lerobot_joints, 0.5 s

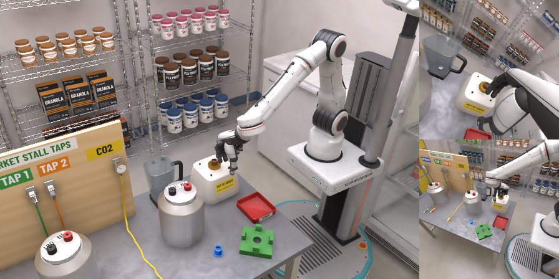R joints -9 11 114 -62 84 98, 530 -62 213, 1 1 -100, -10 -99 -1, 67, tips 21 22 177, 34 110 178, 9 112 178, -14 57 93, -30 56 84. Torso joints 463. Base. Camera 1150 932 1120, -40 -73 -56, -88 48 0
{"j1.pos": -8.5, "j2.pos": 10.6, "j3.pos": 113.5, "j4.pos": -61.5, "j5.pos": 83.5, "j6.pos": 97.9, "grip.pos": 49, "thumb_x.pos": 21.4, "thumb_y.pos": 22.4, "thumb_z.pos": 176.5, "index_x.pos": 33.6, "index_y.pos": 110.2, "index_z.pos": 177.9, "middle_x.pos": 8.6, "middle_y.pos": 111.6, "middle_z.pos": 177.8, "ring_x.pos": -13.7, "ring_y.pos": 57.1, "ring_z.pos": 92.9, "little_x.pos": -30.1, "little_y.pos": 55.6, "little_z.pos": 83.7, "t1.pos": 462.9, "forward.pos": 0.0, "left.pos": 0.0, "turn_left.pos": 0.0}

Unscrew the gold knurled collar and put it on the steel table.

{"j1.pos": 2.9, "j2.pos": 16.5, "j3.pos": 106.4, "j4.pos": -62.2, "j5.pos": 89.1, "j6.pos": 99.7, "grip.pos": 50, "thumb_x.pos": 21.2, "thumb_y.pos": 21.2, "thumb_z.pos": 176.6, "index_x.pos": 33.6, "index_y.pos": 110.5, "index_z.pos": 178.1, "middle_x.pos": 8.6, "middle_y.pos": 111.1, "middle_z.pos": 178.0, "ring_x.pos": -13.7, "ring_y.pos": 57.1, "ring_z.pos": 93.9, "little_x.pos": -30.0, "little_y.pos": 55.4, "little_z.pos": 85.1, "t1.pos": 462.8, "forward.pos": 0.1, "left.pos": 0.0, "turn_left.pos": 0.0}
